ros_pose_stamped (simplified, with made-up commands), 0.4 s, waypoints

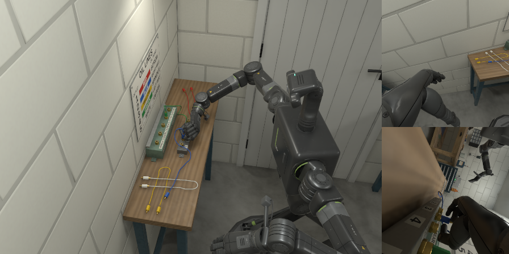R 469 -290 57, 85 37 -38, -38 92 5, 11, tips 17 29 106, 17 66 107, 6 43 74, -10 41 66, -22 39 59. L 346 401 257, 0 -34 -94, -100 0 0, 96, tips 15 12 123, 21 -106 124, 4 -106 125, -13 -107 122, -28 -104 102. Base. Camera 522 955 1296, -6 -73 -69, -100 8 0
right_pose: {position: {x: 0.4688, y: -0.2902, z: 0.0574}, orientation: {x: -0.147, y: 0.819, z: 0.126, w: 0.540}}
right_gripper: {position: 0.0111}
right_thumb: {thumb_x: 0.0173, thumb_y: 0.0286, thumb_z: 0.1061}
right_index: {index_x: 0.0174, index_y: 0.0662, index_z: 0.1075}
right_middle: {middle_x: 0.0064, middle_y: 0.0433, middle_z: 0.0744}
right_ring: {ring_x: -0.0099, ring_y: 0.0406, ring_z: 0.0658}
right_little: {little_x: -0.0216, little_y: 0.0389, little_z: 0.0594}
left_pose: {position: {x: 0.3461, y: 0.4015, z: 0.2570}, orientation: {x: 0.695, y: -0.697, z: 0.123, w: 0.124}}
left_gripper: {position: 0.0960}
left_thumb: {thumb_x: 0.0151, thumb_y: 0.0120, thumb_z: 0.1231}
left_index: {index_x: 0.0211, index_y: -0.1057, index_z: 0.1242}
left_middle: {middle_x: 0.0040, middle_y: -0.1062, middle_z: 0.1253}
left_ring: {ring_x: -0.0125, ring_y: -0.1069, ring_z: 0.1215}
left_little: {little_x: -0.0281, little_y: -0.1044, little_z: 0.1022}
base: {forward: 0.0000, left: 0.0000, turn_left: 0.000}

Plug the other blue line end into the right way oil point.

right_pose: {position: {x: 0.4346, y: -0.2994, z: 0.0977}, orientation: {x: -0.129, y: 0.822, z: 0.126, w: 0.540}}
right_gripper: {position: 0.0110}
right_thumb: {thumb_x: 0.0167, thumb_y: 0.0287, thumb_z: 0.1065}
right_index: {index_x: 0.0170, index_y: 0.0659, index_z: 0.1073}
right_middle: {middle_x: 0.0057, middle_y: 0.0440, middle_z: 0.0746}
right_ring: {ring_x: -0.0099, ring_y: 0.0407, ring_z: 0.0658}
right_little: {little_x: -0.0212, little_y: 0.0393, little_z: 0.0590}
left_pose: {position: {x: 0.3463, y: 0.4010, z: 0.2570}, orientation: {x: 0.695, y: -0.697, z: 0.123, w: 0.124}}
base: {forward: -0.0001, left: -0.0001, turn_left: 0.000}
